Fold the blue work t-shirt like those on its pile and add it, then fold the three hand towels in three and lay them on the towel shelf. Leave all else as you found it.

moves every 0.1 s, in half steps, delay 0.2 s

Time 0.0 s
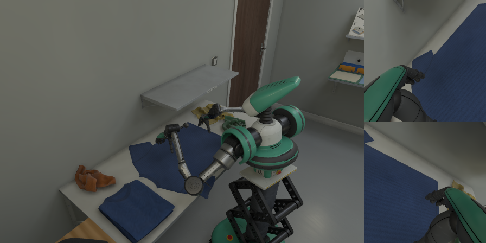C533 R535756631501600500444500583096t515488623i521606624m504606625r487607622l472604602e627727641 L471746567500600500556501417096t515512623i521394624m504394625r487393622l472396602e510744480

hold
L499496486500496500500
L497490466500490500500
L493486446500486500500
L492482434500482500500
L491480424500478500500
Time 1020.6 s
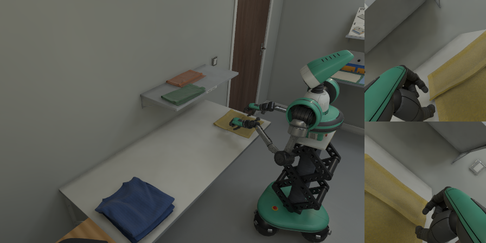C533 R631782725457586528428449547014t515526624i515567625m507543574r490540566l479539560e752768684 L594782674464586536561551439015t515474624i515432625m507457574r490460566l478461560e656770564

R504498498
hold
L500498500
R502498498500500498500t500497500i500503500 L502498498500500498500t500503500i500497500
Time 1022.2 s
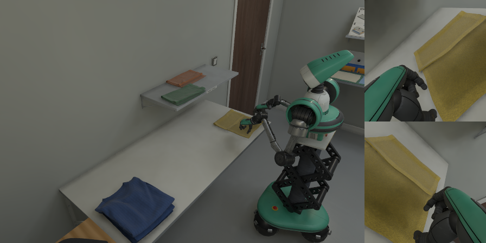C533 R652781709492599506418490556028t515517624i515576625m506544574r490540566l479539560e755767687 L614781658493599507573510432028t515483624i515424625m507456574r490460566l478461560e656770562

R511508489 L513508491
R504502498
L500500500
hold
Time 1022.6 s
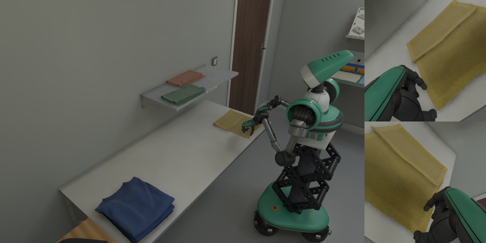C533 R656783705500600501418500557028t515517624i515576625m506544574r490540566l479539560e755767686 L618783655500600500573500432028t515483624i515424625m507456574r490460566l478461560e657770563

R500500500
R502504502 L500506500
R504510504 L502510502
R505516506 L505516506
R507520507 L507518507
R509520507 L507520507
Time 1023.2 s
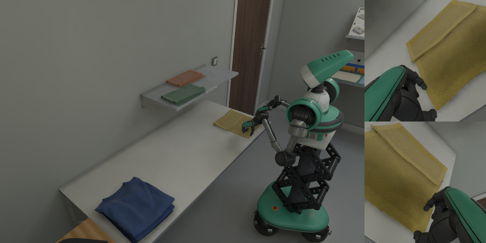C533 R656785706500600501418500557028t515517624i515576625m506544574r490540566l479539560e757767686 L618785655500600500573500432028t515483624i515424625m507456574r490460566l478461560e657770563

R509520507 L507520505
R507516505 L505518506
R504514504 L502514504
L502508502
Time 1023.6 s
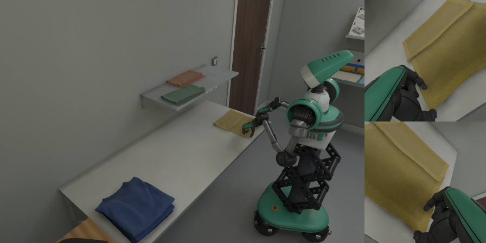C533 R658789707500600501418500557028t515517624i515576625m506544574r490540566l479539560e759766686 L619789656500600500573500432028t515483624i515424625m507456574r490460566l478461560e659771562

R502504502 Li500499500
hold
R500504502498500498500
hold
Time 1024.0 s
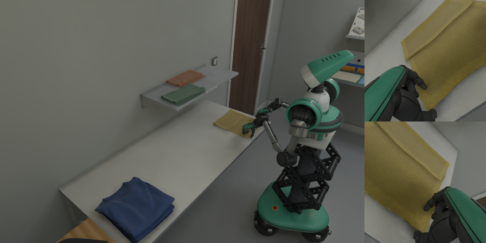C533 R658790707499600501418499557028t515517624i515576625m506544574r490540566l479539560e760766685 L620790657499600500573501432028t515483624i515424625m507456574r490460566l478461560e659771562

hold
Rt500503500i500498500 L500502502t500497500i500502500
R498504502t500506500i500496500 L498502504t500495500i500505500
hold
